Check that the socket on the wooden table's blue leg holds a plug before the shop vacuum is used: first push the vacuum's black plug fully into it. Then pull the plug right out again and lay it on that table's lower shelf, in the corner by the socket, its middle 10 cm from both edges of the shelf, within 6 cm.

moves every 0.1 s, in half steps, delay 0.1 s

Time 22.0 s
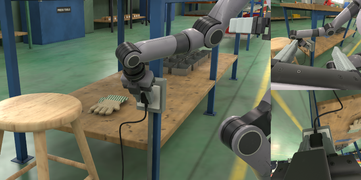C517 R509585497525581553409501541035e558527500 L562516412465508593593510534094e648537360

R490496471
R490496471
R493496480
R496498488
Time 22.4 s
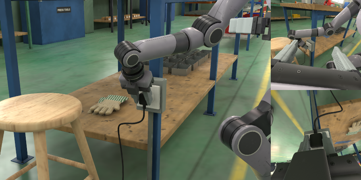C517 R508585493523583551408501540035e557526498 L562516412465508593593510534094e648537360

R493500489
R493500489
R493498489
R496498492
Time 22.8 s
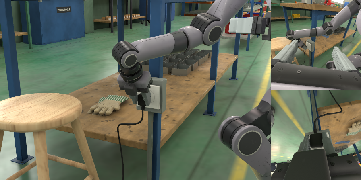C517 R506585490523583551409501540035e556525496 L562516412465508593593510534094e648537360

R498498495
hold
R500500500503500499500
hold
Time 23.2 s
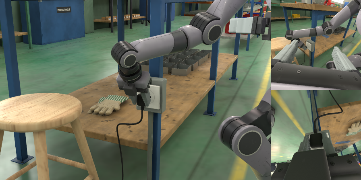C517 R506585489523583551409501540035e555524494 L562516412465508593593510534094e648537360

hold
hold
R501498479486498510500
R505498457471496519500
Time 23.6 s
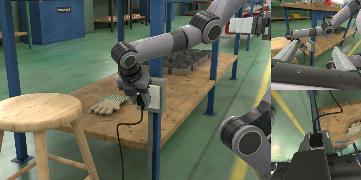C517 R506585489523583552409500540035e555523494 L562516412465508593593510534094e648537360

R519498443459496525500
R534500442451494529500
R557498451445496528500
R575494464445498526500
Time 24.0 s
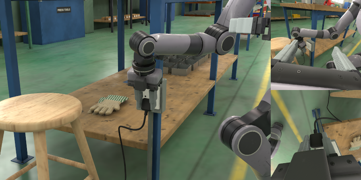C517 R511585477504597523407495537035e568533500 L562516412465508593593510534094e648537360

R592492489448500523500
R603492517451504522500
R602494547459508519500
R592498567467512513500
